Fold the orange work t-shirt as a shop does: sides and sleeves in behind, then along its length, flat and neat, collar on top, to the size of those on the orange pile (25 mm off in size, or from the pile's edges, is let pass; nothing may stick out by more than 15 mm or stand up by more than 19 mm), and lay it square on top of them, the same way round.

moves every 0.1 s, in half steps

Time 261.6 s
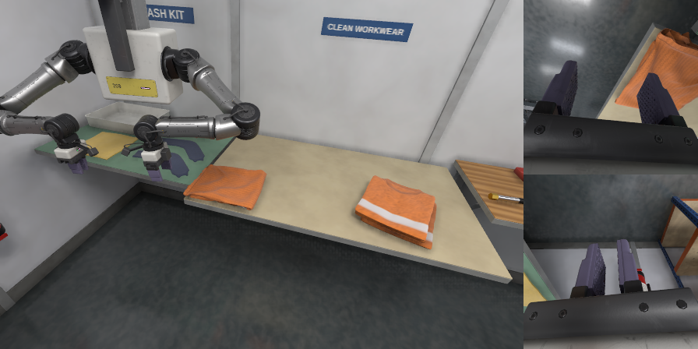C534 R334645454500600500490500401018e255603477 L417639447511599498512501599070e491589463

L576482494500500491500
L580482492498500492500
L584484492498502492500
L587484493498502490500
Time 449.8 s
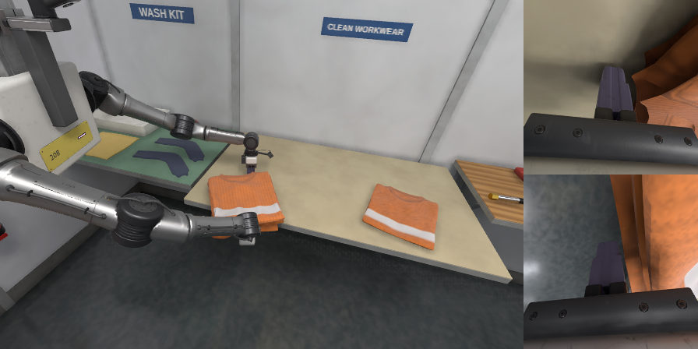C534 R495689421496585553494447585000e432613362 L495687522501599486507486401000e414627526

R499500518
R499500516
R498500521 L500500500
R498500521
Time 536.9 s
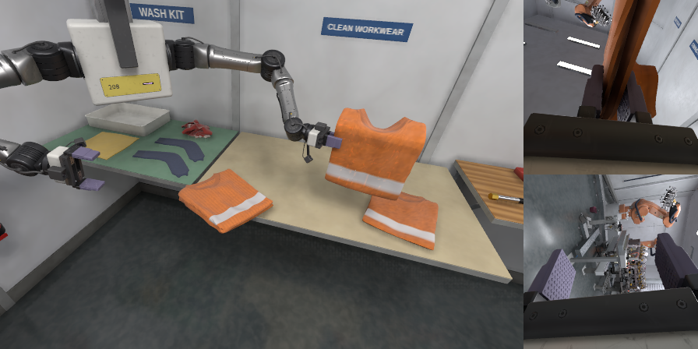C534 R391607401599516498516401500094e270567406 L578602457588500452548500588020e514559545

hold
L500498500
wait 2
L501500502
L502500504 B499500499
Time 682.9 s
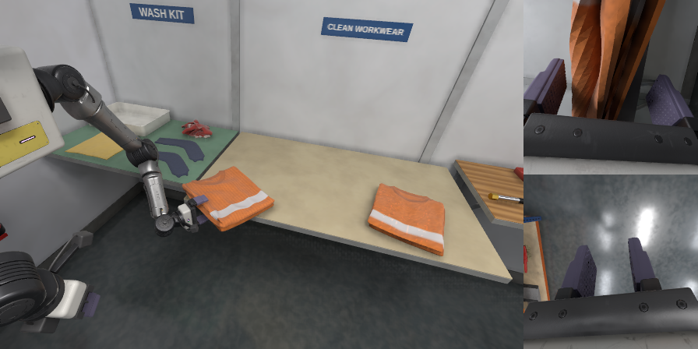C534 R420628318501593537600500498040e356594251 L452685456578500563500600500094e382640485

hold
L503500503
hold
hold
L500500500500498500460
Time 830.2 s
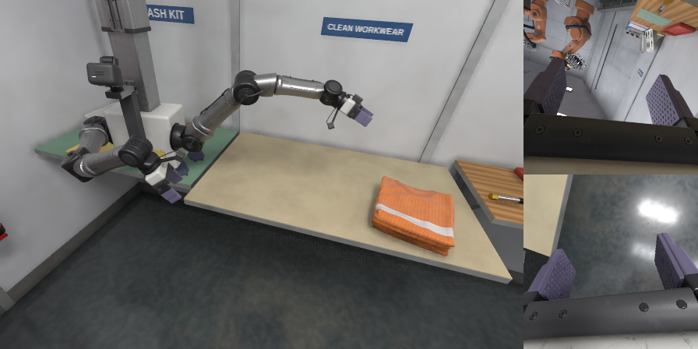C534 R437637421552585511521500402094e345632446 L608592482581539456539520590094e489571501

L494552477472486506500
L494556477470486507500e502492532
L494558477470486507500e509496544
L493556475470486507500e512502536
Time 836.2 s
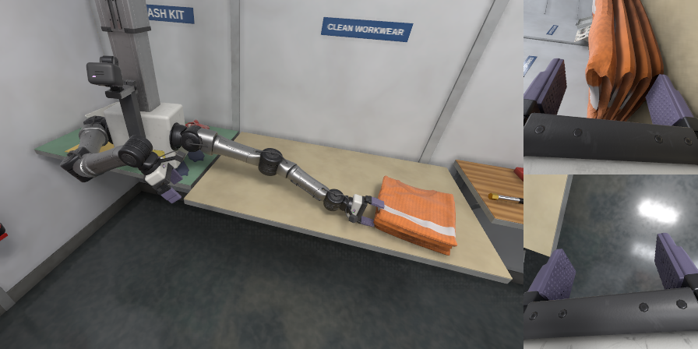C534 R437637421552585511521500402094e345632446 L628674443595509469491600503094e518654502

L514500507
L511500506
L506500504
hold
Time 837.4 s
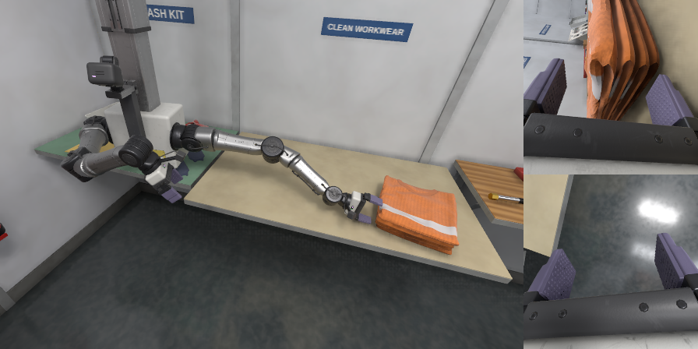C534 R437637422552585511521500402094e345632446 L625673444594516469485599505094e519639503

L473486504507498519500
L478468510507498519500
L480454509506498517500
L481442507504500514500
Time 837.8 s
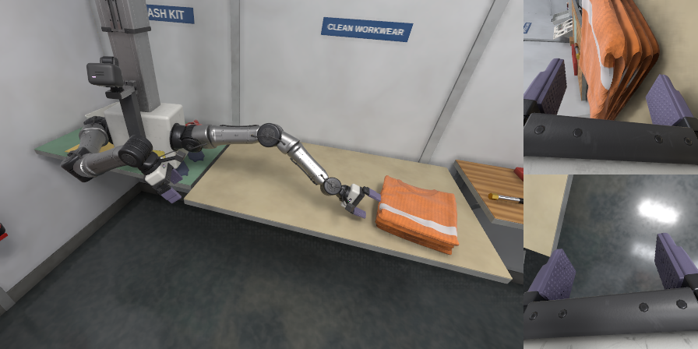C534 R437637421552585511521500402094e345632446 L620665446591529470472596509094e516619498

L482436504504500509500
L479434503
L478438501
L478440501
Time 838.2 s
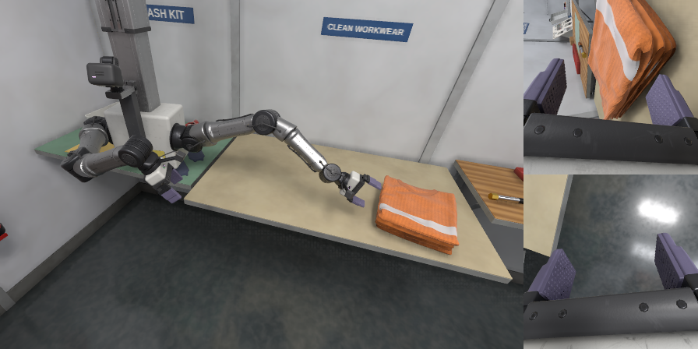C534 R437637421552585511521500402094e345632446 L616651446590532471470595510094e511603497

L478440501
L479440498499500498500
L478440499
L475442507499500498500
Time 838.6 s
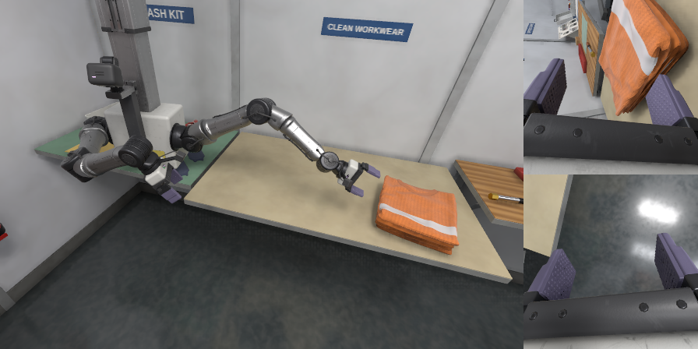C534 R437637421552585511521500402094e345632446 L611638446591531471471595510094e505592497

L472444511499500498500e468448506
L473446513499500498500e467450504
L472444511499500498500e467452509
L470444512499500498500e466454513
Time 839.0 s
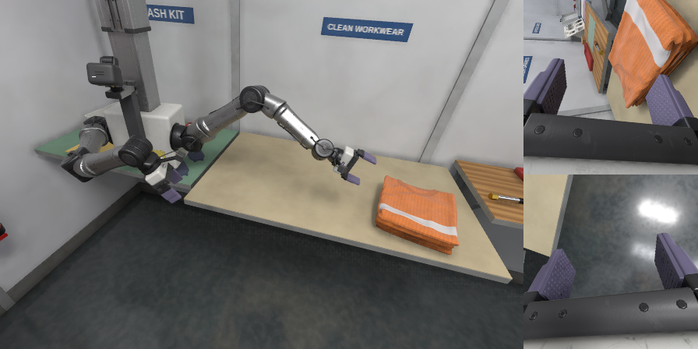C534 R437637421552585511521500402094e345632446 L604626449591529470472596509094e498581499

L472448511e467458511
L476454511499500498500
L480462509
L485472507
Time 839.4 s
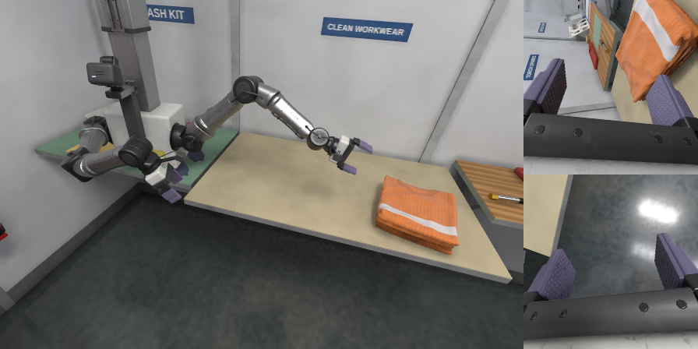C534 R437637421552585511521500402094e345632446 L599616451591528470474596508094e492573502

L491482504
hold
L500498500
hold
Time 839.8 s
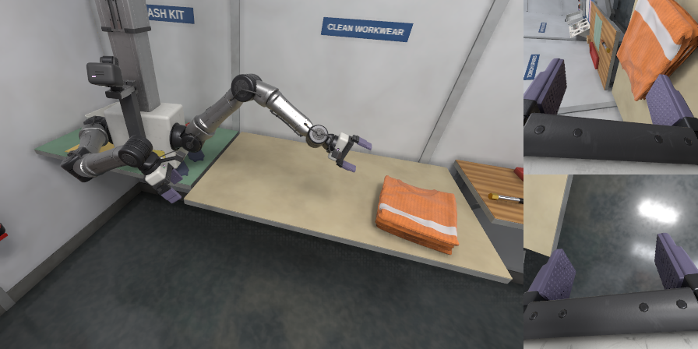C534 R437637421552585511521500402094e345632446 L598615451591528470473596509094e490571502

hold
hold
hold
hold
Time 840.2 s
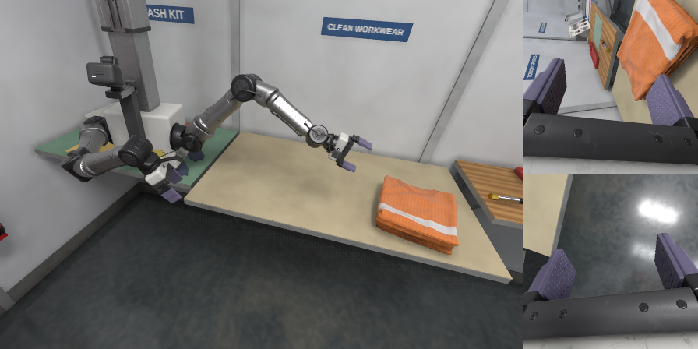C534 R437637421552585511521500402094e345632446 L598615451591528470473596509094e490571502

hold
hold
hold
hold
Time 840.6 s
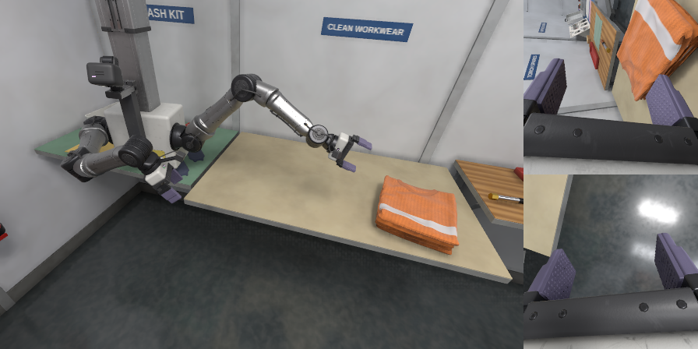C534 R437637421552585511521500402094e345632446 L598615451591528470473596509094e490571502

done
